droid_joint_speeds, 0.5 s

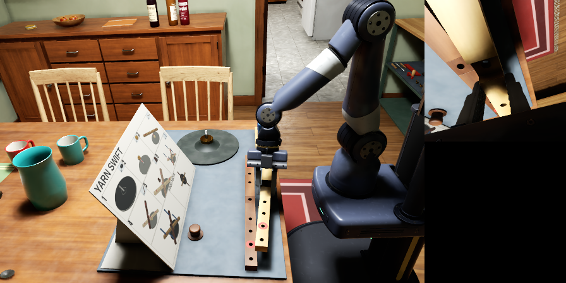R joints -7 14 116 32 48 -94, 352 127 77, 8 40 -91, -98 19 0, 30. Torso joints 346. Base. Camera 470 852 721, 3 -84 -54, -100 0 -6

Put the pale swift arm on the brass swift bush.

[0.59, -0.24, -0.22, -0.17, 0.40, 0.28, 0.99, 0.000, 0.000, 0.000, 0.000]
